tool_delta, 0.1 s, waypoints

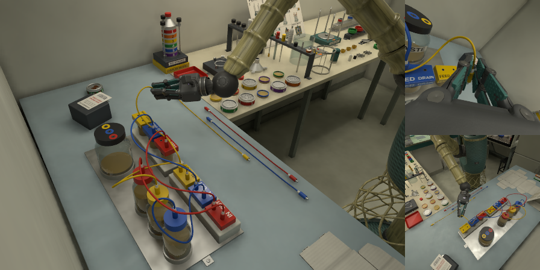R -145 533 899, -96 22 17, 7 -40 91, 11. Camera 737, 1 63 78, 100 -1 0

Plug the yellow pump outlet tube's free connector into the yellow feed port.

R511486513533522516490
